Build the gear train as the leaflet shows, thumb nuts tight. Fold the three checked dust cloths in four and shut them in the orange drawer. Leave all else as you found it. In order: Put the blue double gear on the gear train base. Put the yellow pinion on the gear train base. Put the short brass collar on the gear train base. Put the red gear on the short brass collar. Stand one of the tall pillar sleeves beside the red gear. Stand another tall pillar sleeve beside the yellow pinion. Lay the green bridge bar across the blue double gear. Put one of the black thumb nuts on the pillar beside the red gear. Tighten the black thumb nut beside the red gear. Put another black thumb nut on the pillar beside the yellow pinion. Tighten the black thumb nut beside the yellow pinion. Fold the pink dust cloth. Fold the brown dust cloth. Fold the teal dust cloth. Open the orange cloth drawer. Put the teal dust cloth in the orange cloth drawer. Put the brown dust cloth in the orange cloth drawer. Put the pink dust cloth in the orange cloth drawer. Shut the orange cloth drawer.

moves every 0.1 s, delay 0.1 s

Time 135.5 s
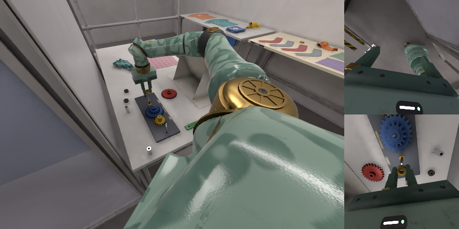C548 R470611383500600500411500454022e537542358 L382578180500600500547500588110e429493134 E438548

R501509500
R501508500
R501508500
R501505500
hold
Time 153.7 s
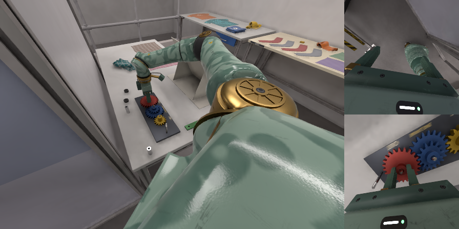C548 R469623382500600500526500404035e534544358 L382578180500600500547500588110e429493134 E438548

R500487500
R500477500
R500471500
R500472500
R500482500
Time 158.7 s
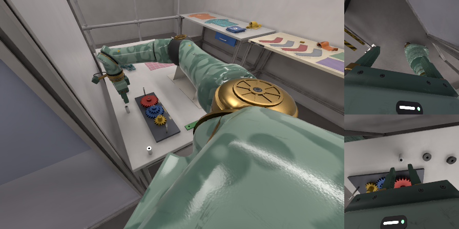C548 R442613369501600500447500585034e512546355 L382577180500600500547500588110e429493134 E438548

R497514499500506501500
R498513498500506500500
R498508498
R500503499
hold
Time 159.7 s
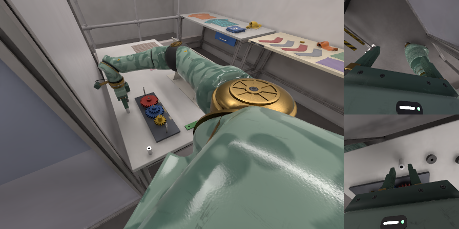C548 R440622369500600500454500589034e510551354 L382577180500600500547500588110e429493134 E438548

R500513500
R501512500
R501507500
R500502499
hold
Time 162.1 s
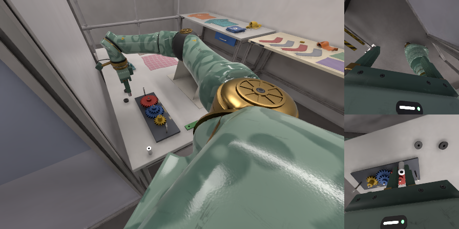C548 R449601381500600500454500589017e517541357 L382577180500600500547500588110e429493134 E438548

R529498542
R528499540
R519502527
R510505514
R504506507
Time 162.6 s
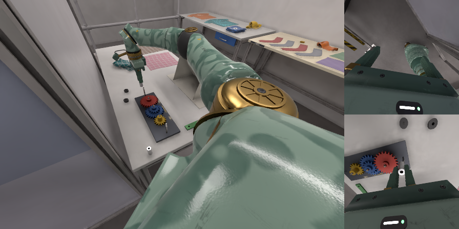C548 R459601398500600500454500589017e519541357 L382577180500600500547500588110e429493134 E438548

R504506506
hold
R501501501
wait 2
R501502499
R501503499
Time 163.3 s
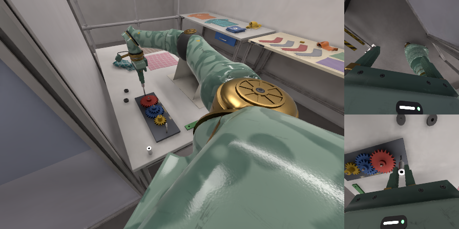C548 R460603399500600500454500589017e519542357 L382577180500600500547500588110e429493134 E438548

R501503499
R500503500
R500503500
R501503499
R501503499
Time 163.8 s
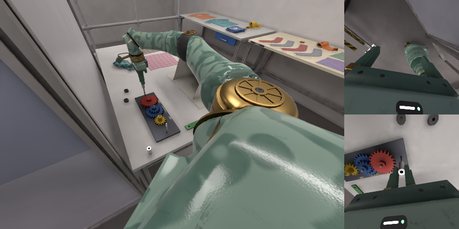C548 R460605399500600500454500589017e519543357 L382577180500600500547500588110e429493134 E438548

R501503500
hold
hold
hold
R500502500
R500504500
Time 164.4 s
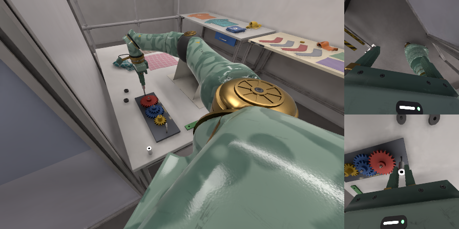C548 R461606399500600500454500589017e519544357 L382577180500600500547500588110e429493134 E438548

R500505500
R500505499
hold
hold
hold
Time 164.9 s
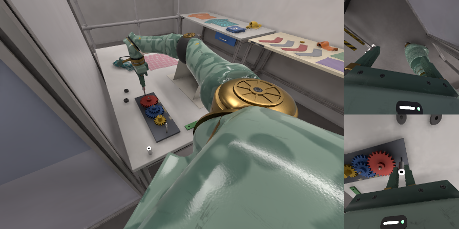C548 R460609399500600500454500589017e519545357 L382577180500600500547500588110e429493134 E438548

R501502500
R501505500
R501507500
R500506500
R500506500
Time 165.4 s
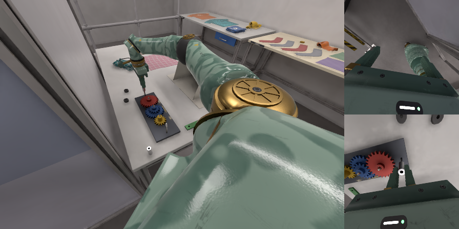C548 R461611399500600500454500589017e519546357 L382577180500600500547500588110e429493134 E438548

R500506500
R501506500
R501506500
hold
hold
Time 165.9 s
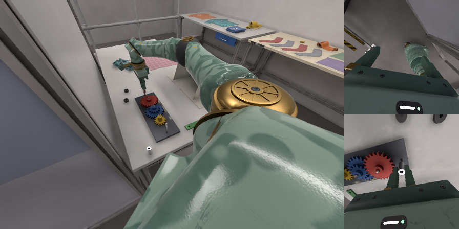C548 R461614399500600500454500589017e518547356 L382577180500600500547500588110e429493134 E438548

hold
R500502499
R500505500
R500507500
R500506500
R501506499
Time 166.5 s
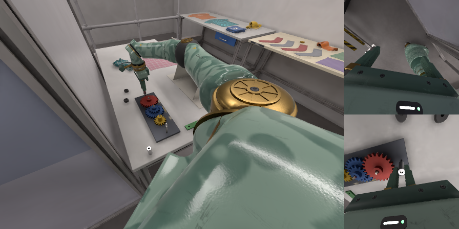C548 R461617399500600500454500589017e518549356 L382577180500600500547500588110e429493134 E438548

R501506499
R501506500
R500506500
R500506500
R501505500
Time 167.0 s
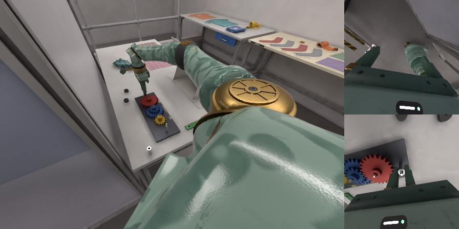C548 R460620399500600500454500589017e517550356 L382577180500600500547500588110e429493134 E438548

R501503500
hold
hold
hold
R501501499
R501502499
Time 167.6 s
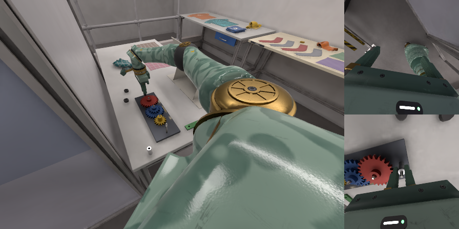C548 R461622399500600500454500589017e517551356 L382577180500600500547500588110e429493134 E438548

R501502500
R501502500
hold
hold
hold
R500501500
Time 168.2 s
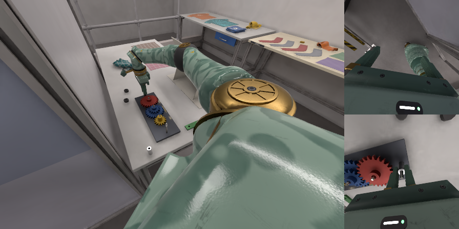C548 R461623399500600500454500589017e517551356 L382577180500600500547500588110e429493134 E438548

hold
R501501500
hold
hold
R501501500
R501502500
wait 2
R501501500500500500515
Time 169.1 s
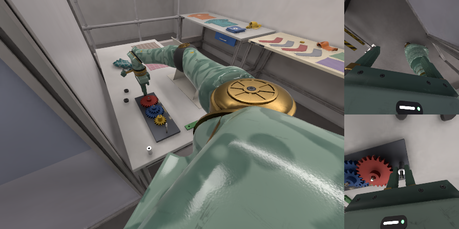C548 R460623399500600500454500589017e516552356 L382577180500600500547500588110e429493134 E438548

R501500500500500500506
hold
R500497499
R499488499
R500478500
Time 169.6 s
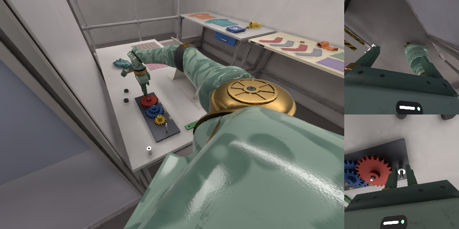C548 R461622399500600500454500589023e517551356 L382577180500600500547500588110e429493134 E438548

R500472500
R500472500
R500472500
R500474500e503485500
R500483499e501489500
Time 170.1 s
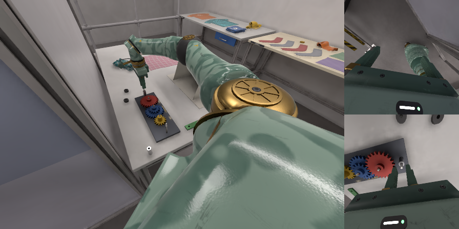C548 R461608399500600500454500589023e519544357 L382577180500600500547500588110e429493134 E438548

hold
hold
hold
hold
R504499479500498500511
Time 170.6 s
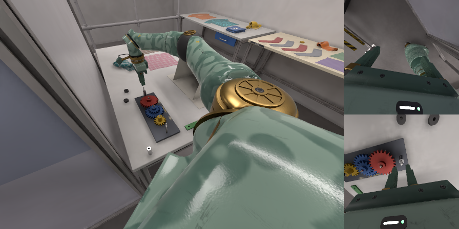C548 R460606399500600500454500589023e519543357 L382578180500600500547500588110e429493134 E438548

R508499458500496500500
R511498449500495500500
R510497448499495500500
R509498448499495500500
R509498448499495500500
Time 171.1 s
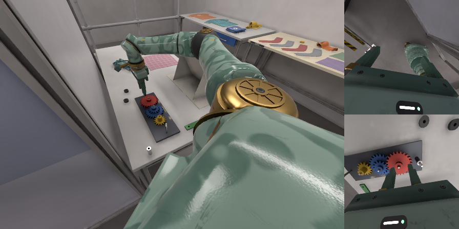C548 R465605378500600501447499585034e535542358 L382578180500600500547500588110e429493134 E438548

R510498448499495500500
R510498447498496500500
R510498447498496500500
R510499448499495500500
R509502450499493500500
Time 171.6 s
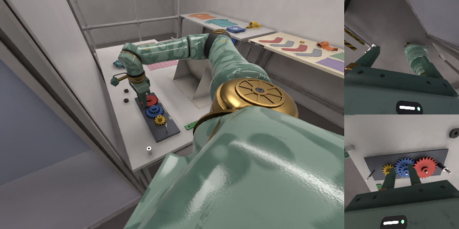C548 R470605351500600501441499580034e542543358 L382578180500600500547500588110e429493134 E438548

R509506452499492500500
R510508453499491500500e496499501
R510509453499491500500e492500501
R509508453499491500500
R510508453499491500500
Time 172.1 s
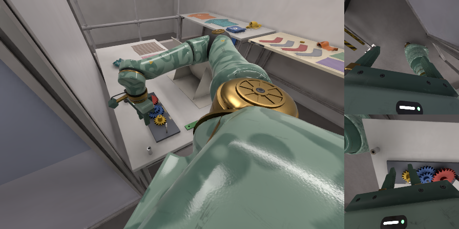C548 R475609327500600501429499571034e539544358 L382578180500600500547500588110e429493134 E438548

R510508454499491500500
R509509457499491500500
R506511471
R503513487499498500500
R502514496
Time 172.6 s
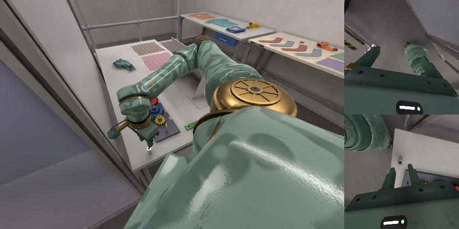C548 R479614307500600500421500561034e530548358 L382578180500600500547500588110e429493134 E438548

R501514498
R501508498
hold
hold
R500500500
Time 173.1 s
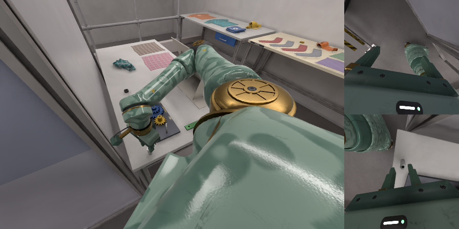C548 R479619306500600500421500561034e529550358 L382578180500600500547500588110e429493134 E438548

R500501500
R501505503
R502509505
R502511504
R501511502
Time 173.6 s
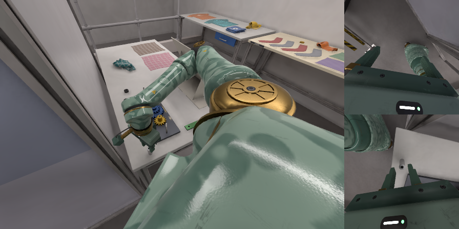C548 R480622308500600500421500561034e530551357 L382578180500600500547500588110e429493134 E438548

R500511500
R500511499
R501511499
R500510500
R500506500
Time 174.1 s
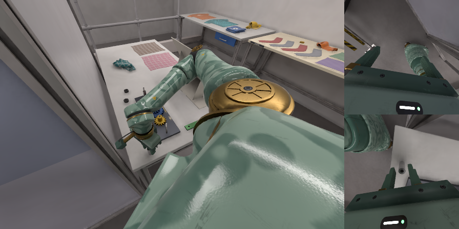C548 R480628308500600500421500561034e530554357 L382578180500600500547500588110e429493134 E438548

hold
R501500500
hold
R500500500500500499475
hold
hold
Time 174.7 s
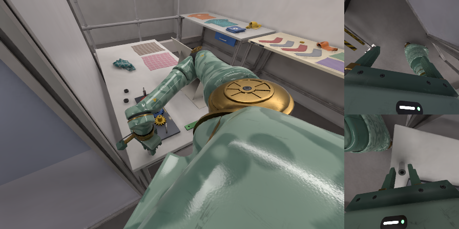C548 R479629308501600500421501561017e529555357 L382578180500600500547500588110e429493134 E438548

hold
hold
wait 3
R500490501e501492502
R500480503
R500476504
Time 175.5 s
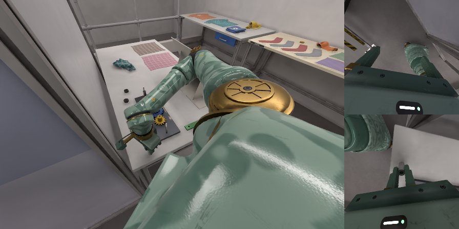C548 R479626308500600500421500561017e530552357 L382578180500600500547500588110e429493134 E438548

R500475505500501500500
R503471514500505500500
R507466526501509500500
R509463531501511501500
R510465531501512500500
